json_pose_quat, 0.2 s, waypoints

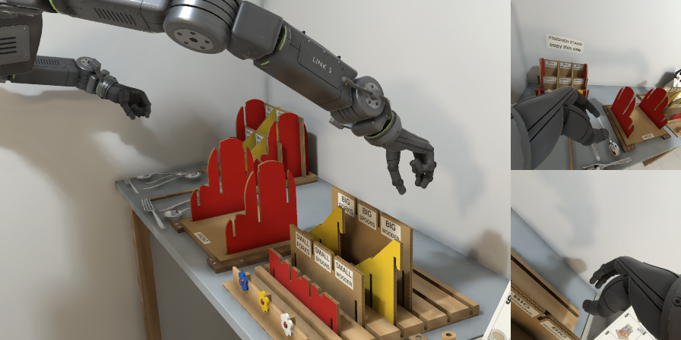R 604 -524 204, 8 -9 -99, 99 -14 10, 28, tips 13 19 104, 20 60 105, 6 60 105, -8 34 55, -18 33 50. L 480 284 223, -17 -79 -60, -98 17 5, 14, tips 13 -21 105, 13 -57 106, 5 -37 62, -8 -34 55, -18 -33 50. Base. Camera -250 -1302 612, 53 79 -31, 81 -58 -6
{"right": {"position": [0.604, -0.524, 0.204], "rotation": [0.060, 0.756, 0.652, 0.003], "gripper": 0.028, "thumb": [0.013, 0.019, 0.104], "index": [0.020, 0.060, 0.105], "middle": [0.006, 0.060, 0.105], "ring": [-0.008, 0.034, 0.055], "little": [-0.018, 0.033, 0.050]}, "left": {"position": [0.480, 0.284, 0.223], "rotation": [0.358, 0.585, -0.675, 0.272], "gripper": 0.014, "thumb": [0.013, -0.021, 0.105], "index": [0.013, -0.057, 0.106], "middle": [0.005, -0.037, 0.062], "ring": [-0.008, -0.034, 0.055], "little": [-0.018, -0.033, 0.050]}, "base": [0.000, 0.000, 0.000]}

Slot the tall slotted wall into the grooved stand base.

{"right": {"position": [0.600, -0.520, 0.207], "rotation": [0.061, 0.756, 0.652, 0.004], "middle": [0.005, 0.060, 0.106]}, "left": {"position": [0.478, 0.287, 0.223], "rotation": [0.358, 0.584, -0.675, 0.274], "index": [0.013, -0.057, 0.105], "middle": [0.006, -0.036, 0.063], "ring": [-0.009, -0.034, 0.055], "little": [-0.018, -0.032, 0.050]}, "base": [-0.035, 0.013, -0.010]}
